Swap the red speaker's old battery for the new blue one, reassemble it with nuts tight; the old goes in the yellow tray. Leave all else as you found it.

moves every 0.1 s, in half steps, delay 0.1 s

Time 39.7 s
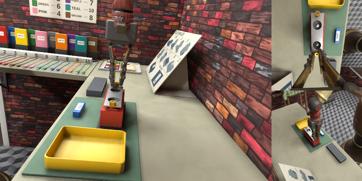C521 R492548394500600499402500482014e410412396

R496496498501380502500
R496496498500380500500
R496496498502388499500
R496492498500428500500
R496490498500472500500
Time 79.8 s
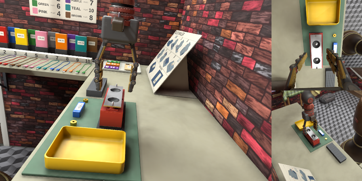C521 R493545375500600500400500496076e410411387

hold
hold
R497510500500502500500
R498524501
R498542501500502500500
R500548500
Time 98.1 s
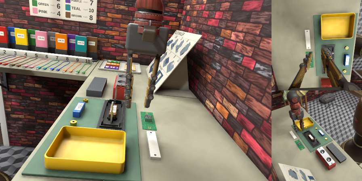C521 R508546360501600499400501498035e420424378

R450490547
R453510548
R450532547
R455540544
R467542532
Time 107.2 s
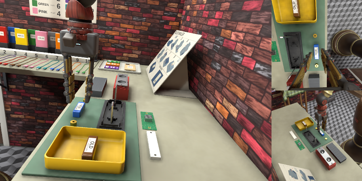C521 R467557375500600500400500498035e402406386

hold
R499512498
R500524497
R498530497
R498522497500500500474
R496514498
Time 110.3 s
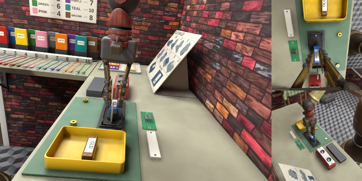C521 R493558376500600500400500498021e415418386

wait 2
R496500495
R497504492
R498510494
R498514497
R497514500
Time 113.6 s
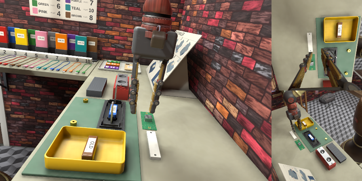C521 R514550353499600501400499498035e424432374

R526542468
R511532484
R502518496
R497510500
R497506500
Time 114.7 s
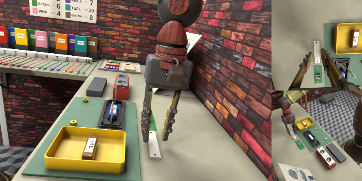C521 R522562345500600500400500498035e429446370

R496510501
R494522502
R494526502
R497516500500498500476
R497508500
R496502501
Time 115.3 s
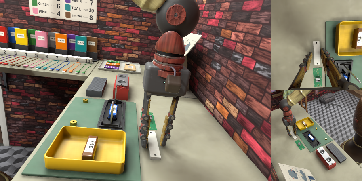C521 R521567345500600500400500497035e430449370

hold
hold
hold
hold
hold
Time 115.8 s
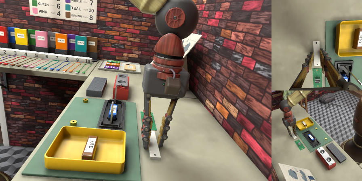C521 R521567346500600500400500497024e430450370

hold
R496494498
R497486500
R491470504
R484454512
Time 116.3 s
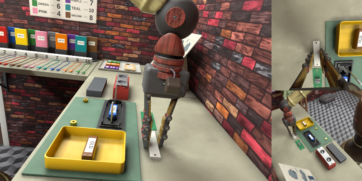C521 R521567346500600500400500497023e430449370

R469442528
R457438542
R445436557
R440436563
R437440565
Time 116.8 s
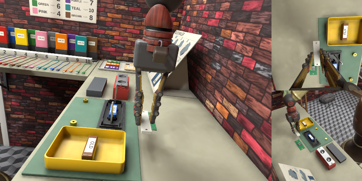C521 R513554354501600500400501497023e423432375

R435446564
R434464565
R437484565
R447518552
R464540535
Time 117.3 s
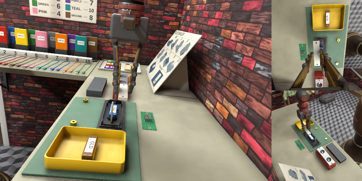C521 R497544371501600500400501497023e412413384

R479550518
R490542507
R496526501
R496514498
R497504500
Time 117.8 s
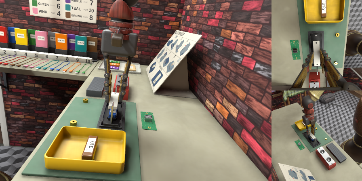C521 R493554376499600500400499497023e414416386

hold
R497498500
hold
hold
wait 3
Re510502497
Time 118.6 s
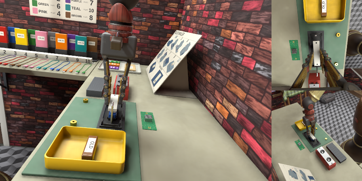C521 R493556376500600500400500497023e414417386

hold
R498496497
hold
hold
R497500500
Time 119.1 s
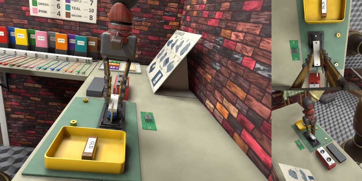C521 R493555376500600500400500497023e414416386

R498504501500502500500
R498510501
R499514498
R498516497
R499512498
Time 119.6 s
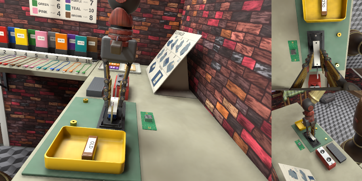C521 R493558376499600500400499497023e415418386

R496506498
R496502498
R496500498
hold
hold
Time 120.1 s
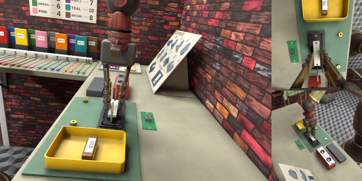C521 R493560376500600500400500498023e416419386

R496500498500500500512
hold
hold
hold
hold
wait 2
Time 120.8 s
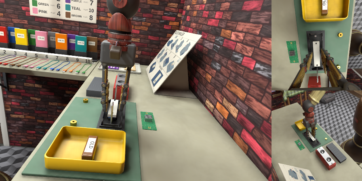C521 R493561376500600500400500498035e416420386

hold
R497486500
R499470498
R510458500
R527456500
R553468500
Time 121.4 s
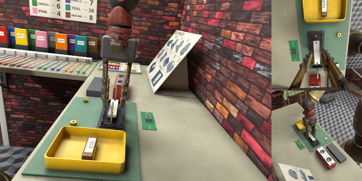C521 R493556376500600500400500498035e415417386

R581486501
R594504502
R594514502
R574518499
R547524500
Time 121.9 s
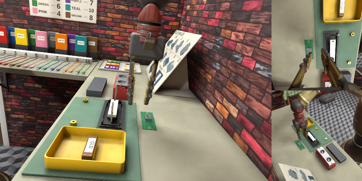C521 R513554376499600500400499498035e424429387

R522522499
R504518499
R502508499
R497504500
R497500500
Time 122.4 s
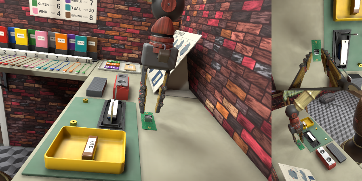C521 R520560376499600500400499498035e429438386

hold
hold
R498510497
R498524497
R498530497
R499520498502500499475
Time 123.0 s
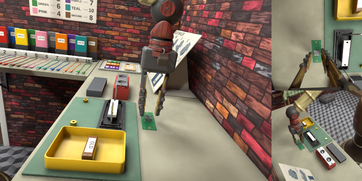C521 R520563376500600500400500498035e430440386

R497510500
hold
hold
R497496500
hold
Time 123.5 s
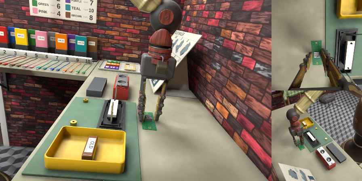C521 R521566376500600501400500498034e430442386

hold
hold
hold
R497492500
R496486498
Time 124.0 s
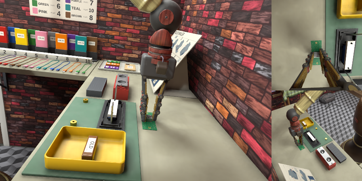C521 R521566376500600501400500498022e430443386

R489470498
R479458498
R456448498
R433448498
R415450497
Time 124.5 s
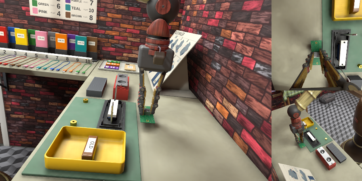C521 R517560376500600501400500498021e427434386

R410454497
R416464498
R429476499500500503500
R450500497
R470516497
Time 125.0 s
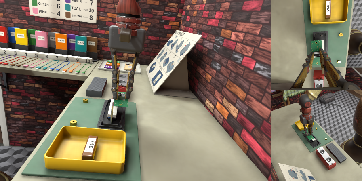C521 R496550376501600501400501498021e414415386

R486520498
R494512499
R497506500
hold
R497498500
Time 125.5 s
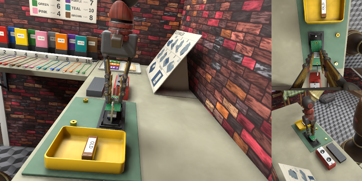C521 R493554376500600501400500498021e414416386

hold
hold
R497500500
R497504500
R497508500
R497510500499502498500
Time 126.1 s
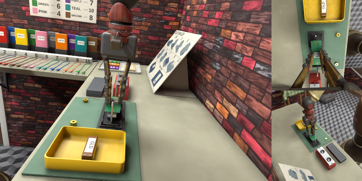C521 R493556376500600501400500498021e414417386

R497510500
hold
R496502498
hold
hold
R496502498500500500514
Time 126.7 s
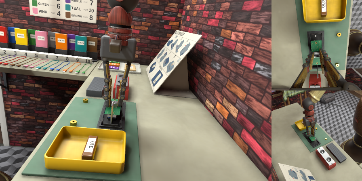C521 R493557376501600500400501498021e415418386

hold
hold
hold
hold
R497494500
R497486500
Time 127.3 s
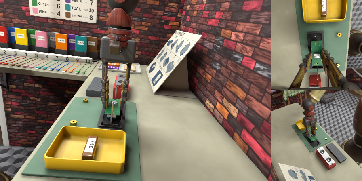C521 R493558376500600500400500498035e415418386

R497472500
R499456506500500500540
R499440518
R500438543
R501448572
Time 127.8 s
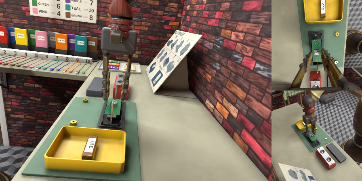C521 R493551377501600500400501498036e412413387

R504464592
R503480600
R503492603
R503496603
R503498603
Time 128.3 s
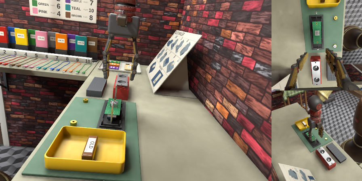C521 R494543400500600500400500498075e410410399

R501498602
R501504597
R500508590
R500516570
R499520546
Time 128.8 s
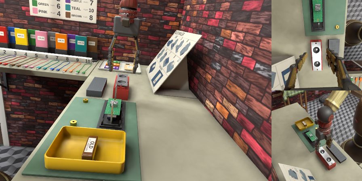C521 R495544425500600499400500498075e411412412

R498522521
R498516507
R497510500
R496504498
hold
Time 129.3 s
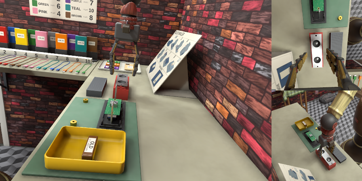C521 R495550432500600500400500498075e413416415

R497498500
hold
hold
hold
R498508497500498500500
R498524497
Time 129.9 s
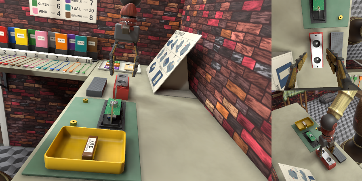C521 R495550432500600500400500498075e413416415

R498542497500498500500
R499548498
R496544498
R497532500499500498470
R497516500
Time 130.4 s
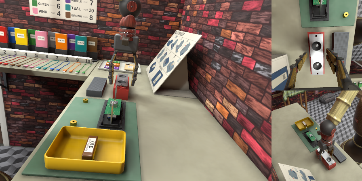C521 R496561432500600500400500497075e417422416

R496506498
R498498497502500499500
hold
R497496500
hold
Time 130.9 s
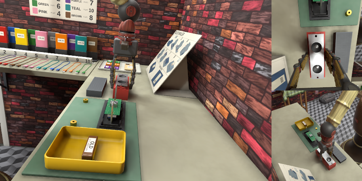C521 R496563432500600500400500497058e418424416

hold
hold
R497492500
R499484498
R498468494
